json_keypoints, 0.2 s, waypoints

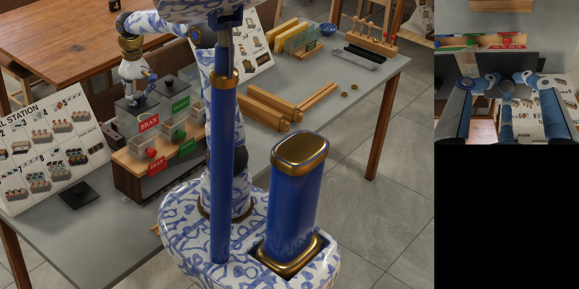R 463 -33 367, 1 -2 -100, 52 85 -1, 23, tips 0 -19 145, 17 10 145, -17 10 145. Base. Camera -711 868 1342, 53 -58 -62, -73 -69 1
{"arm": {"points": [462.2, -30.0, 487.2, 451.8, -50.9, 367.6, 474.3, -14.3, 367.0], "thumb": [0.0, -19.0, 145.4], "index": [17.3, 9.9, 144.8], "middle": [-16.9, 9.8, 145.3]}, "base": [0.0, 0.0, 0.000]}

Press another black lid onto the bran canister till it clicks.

{"arm": {"points": [462.5, -30.1, 488.0, 450.8, -52.5, 368.3, 475.3, -12.6, 367.6], "thumb": [0.0, -21.7, 145.8], "index": [18.4, 10.5, 144.9], "middle": [-18.1, 10.3, 145.3]}, "base": [0.0, 0.1, 0.000]}
